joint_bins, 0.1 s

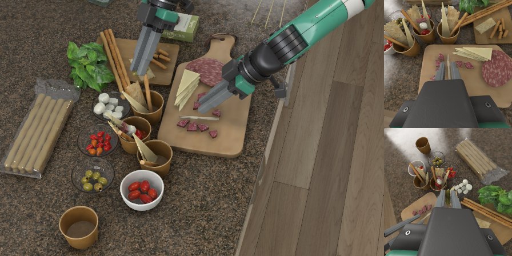R joints -28 -10 96 -10 -49 34, 335 -57 1053, 60 17 -78, 3 -98 -20, 14. L joints -14 -17 80 38 -33 -57, 246 57 973, 46 -45 -76, -70 -72 0, 14. Torso joints 598. Base. Camera 847 723 1945, -42 -49 -76, -77 64 1

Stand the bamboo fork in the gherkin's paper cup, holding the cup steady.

128 128 128 128 128 128 36 128 131 118 136 133 119 45 128 128 128 128
